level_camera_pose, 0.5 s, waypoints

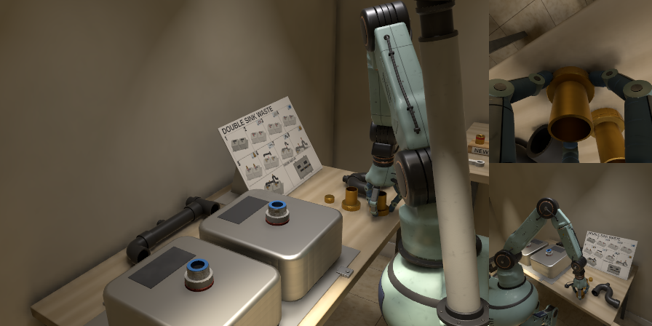R 383 714 1288, 0 100 0, -100 0 9, 50, tips 0 -32 146, 27 17 146, -29 17 146. Base. Camera 725, -2 39 92, 100 5 0
R596678572500600500400500509050t500500500i500500500m500500500 B500500500

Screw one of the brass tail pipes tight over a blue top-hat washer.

R596671572500600500400500507035t500530486i463477477m537479477
